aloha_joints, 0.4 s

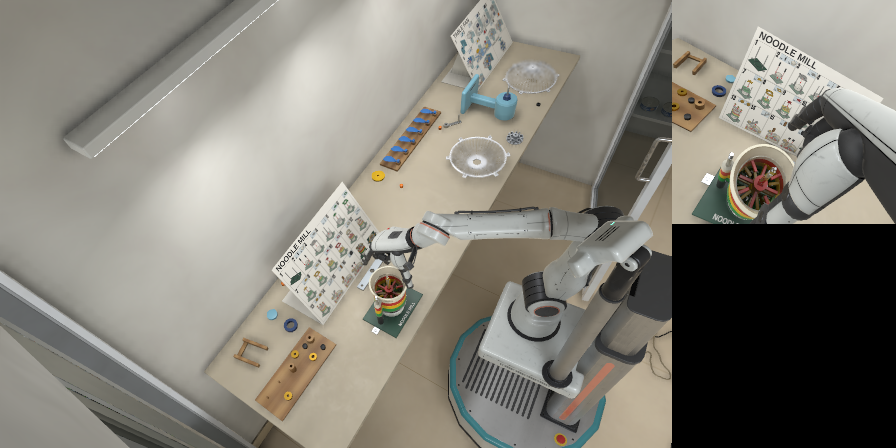R joints -24 -19 113 -29 58 22, 504 193 243, 1 17 -99, 100 -8 0, 99, tips 21 -16 175, 21 148 176, 9 62 105, -14 57 94, -30 55 85. Torso joints 408. Base. Camera 88 814 1527, 41 -44 -80, -85 -50 -16
[-0.425, -0.328, 1.967, -0.498, 1.016, 0.383, 0.73, 0.021, -0.016, 0.175, 0.021, 0.148, 0.176, 0.009, 0.062, 0.105, -0.014, 0.057, 0.094, -0.030, 0.055, 0.085, 0.408, 0.000, 0.000, 0.000]

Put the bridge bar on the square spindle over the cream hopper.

[-0.343, -0.332, 1.977, -0.387, 1.001, 0.192, 0.60, 0.021, -0.002, 0.177, 0.021, 0.133, 0.178, 0.009, 0.062, 0.105, -0.014, 0.057, 0.094, -0.030, 0.055, 0.085, 0.408, 0.000, 0.000, 0.000]
